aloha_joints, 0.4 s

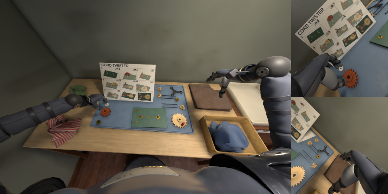R joints 3 56 24 123 59 -93 15, 440 -423 305, 0 0 -100, 100 0 0, 96, tips 15 -12 123, 21 106 124, 4 106 125, -13 107 122, -28 104 102. L joints 60 62 -86 105 49 -39 34, 526 253 106, 0 -1 -100, -91 41 0, 38, tips 15 -21 124, 24 -74 125, 6 -74 125, -10 -40 66, -21 -39 59. Torso joints 787. Camera 124 -8 690, 60 -7 -79, -12 -99 0
[1.044, 1.084, -1.501, 1.837, 0.858, -0.676, 0.597, 0.40, 0.015, -0.021, 0.124, 0.024, -0.074, 0.125, 0.006, -0.074, 0.125, -0.010, -0.040, 0.066, -0.021, -0.039, 0.059, 0.057, 0.976, 0.416, 2.145, 1.029, -1.631, 0.264, 1.00, 0.015, -0.012, 0.123, 0.021, 0.106, 0.124, 0.004, 0.106, 0.125, -0.013, 0.107, 0.122, -0.028, 0.104, 0.102, 0.787]

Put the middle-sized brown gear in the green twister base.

[0.979, 1.065, -1.514, 1.769, 0.818, -0.590, 0.579, 0.43, 0.015, -0.018, 0.124, 0.024, -0.074, 0.125, 0.006, -0.075, 0.125, -0.010, -0.040, 0.066, -0.021, -0.039, 0.059, 0.056, 0.976, 0.417, 2.148, 1.029, -1.632, 0.265, 1.00, 0.015, -0.012, 0.123, 0.021, 0.106, 0.124, 0.004, 0.106, 0.125, -0.013, 0.107, 0.122, -0.028, 0.104, 0.102, 0.787]
